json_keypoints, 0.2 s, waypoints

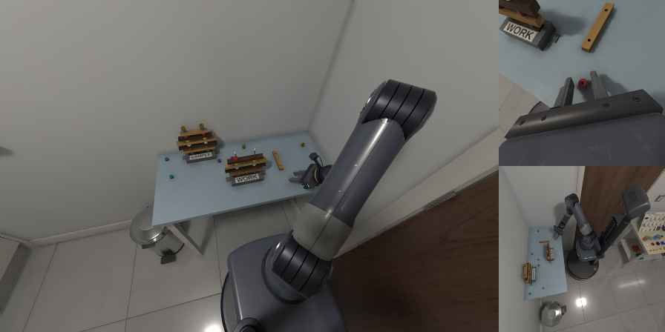R 412 -181 28, 54 45 -71, 64 -77 0, 34. Base. Head -14 53. Camera 13 134 720, 59 -15 -79, -25 -97 0
{"arm": {"points": [346.8, -234.3, 112.7, 394.9, -159.8, 27.5, 429.4, -201.3, 27.7]}, "base": [0.0, 0.0, 0.000], "head": [-0.249, 0.918]}

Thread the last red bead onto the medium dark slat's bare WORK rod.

{"arm": {"points": [346.6, -233.4, 102.3, 394.7, -158.9, 17.0, 429.1, -200.4, 17.2]}, "base": [0.5, -0.3, 0.001]}
